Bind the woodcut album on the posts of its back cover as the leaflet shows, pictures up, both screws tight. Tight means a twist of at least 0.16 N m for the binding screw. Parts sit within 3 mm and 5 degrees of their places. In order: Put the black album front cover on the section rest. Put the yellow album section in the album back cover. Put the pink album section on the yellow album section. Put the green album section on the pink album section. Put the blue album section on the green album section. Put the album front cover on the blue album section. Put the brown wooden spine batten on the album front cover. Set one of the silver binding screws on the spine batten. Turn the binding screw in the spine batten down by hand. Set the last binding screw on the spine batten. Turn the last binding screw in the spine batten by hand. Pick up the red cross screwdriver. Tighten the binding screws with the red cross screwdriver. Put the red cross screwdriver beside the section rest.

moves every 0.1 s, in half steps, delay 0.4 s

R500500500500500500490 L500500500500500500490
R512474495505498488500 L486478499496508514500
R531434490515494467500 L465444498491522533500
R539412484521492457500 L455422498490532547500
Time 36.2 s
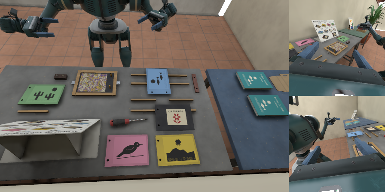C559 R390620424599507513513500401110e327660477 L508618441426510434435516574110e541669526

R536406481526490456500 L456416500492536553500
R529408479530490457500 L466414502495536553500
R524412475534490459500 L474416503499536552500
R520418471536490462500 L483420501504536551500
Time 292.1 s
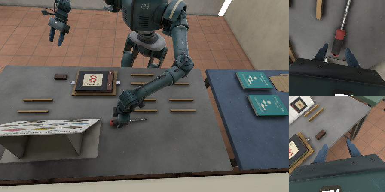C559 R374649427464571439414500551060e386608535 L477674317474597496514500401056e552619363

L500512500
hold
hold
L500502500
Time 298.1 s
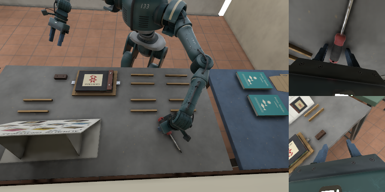C559 R374649427464571439414500551060e386608535 L538681312488597523412500452055e577619367

L502498496476500486500
L502498496466500481500
L502494496460500476500
L503494495457500476500
L503494495457500476500
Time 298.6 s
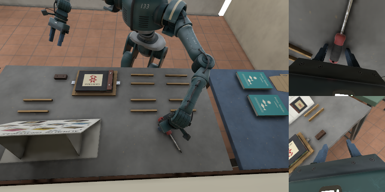C559 R374649427464571439414500551060e386608535 L538680312491598518412500452055e579619368

L503494495457500476500
L502494496457500476500e507492502
L501496494457500476500
L503498495457500476500
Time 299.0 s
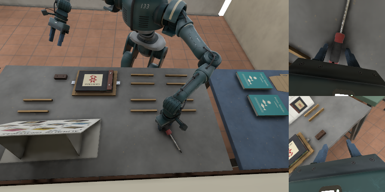C559 R374649427464571439414500551060e386608535 L538679311507599489412500452055e587617371

L503500495458500475500
L502498496458502475500
L500496497461502478500
L500498500470500483500
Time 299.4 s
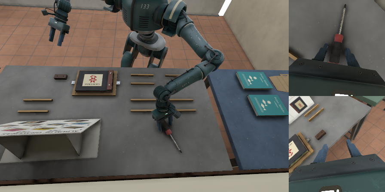C559 R374649427464571439414500551060e386608535 L539678310523588458412500452055e589616372

L499498498481500490500
L499498498492500494500
L502500499497500497500
hold
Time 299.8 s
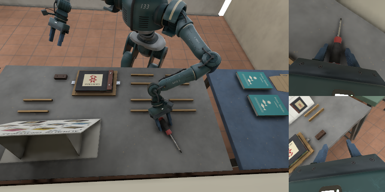C559 R374649427464571439414500551060e386608535 L539678309536565433412500452055e587619372

hold
hold
hold
hold
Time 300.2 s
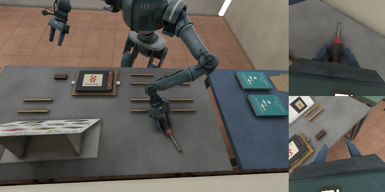C559 R374649427464571439414500551060e386608535 L539678309539557428412500452055e585620371

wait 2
L502502499
L502504496
L503508495500498500500
L503510495
L502510496
L503508497
hold
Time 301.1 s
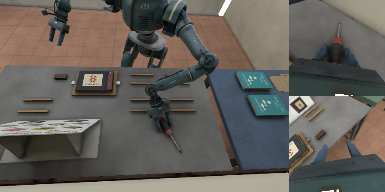C559 R374649427464571439414500551060e386608535 L540678309539557428412500452055e585620371

R502502499
hold
R502500499
hold
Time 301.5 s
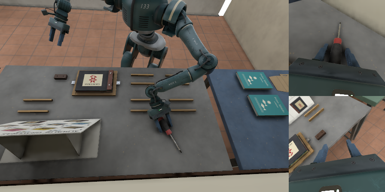C559 R374649427464571439414500551060e386608535 L540680308540557428413500451055e585621371

L502502499
L502498499502500499460
L502498499502500499460
L502498499500500500460
L500500500500500500460
L500500500500500500464
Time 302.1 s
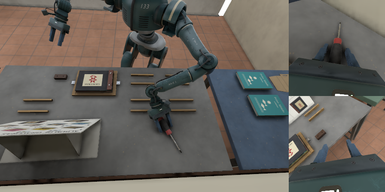C559 R374649427464571439414500551060e386608535 L540680308539557428413499452055e585621371

hold
hold
hold
L500496500
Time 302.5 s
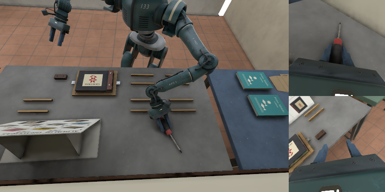C559 R374649427464571439414500551060e386608535 L540679308540557428413500452033e585621371

L500490500
L499474498
L500456500
L498436501
L497424503500498503500
L492424509498494507500
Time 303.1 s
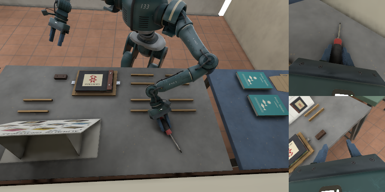C559 R374649427464571439414500551060e386608535 L540678308540557428412500452033e585620371

L483432517494488515500
L469446531489480525500
L459458541487474534500e481488490
L456464547485472538500
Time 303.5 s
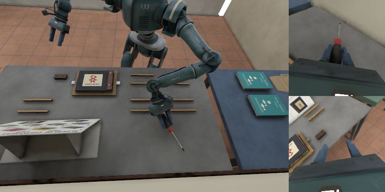C559 R374649427464571439414500551060e386608535 L540666308539558429413499451033e588616372

L454464548485470538500
L453468549485468538500
L451468548488468539500
L454468548488468539500e464484485
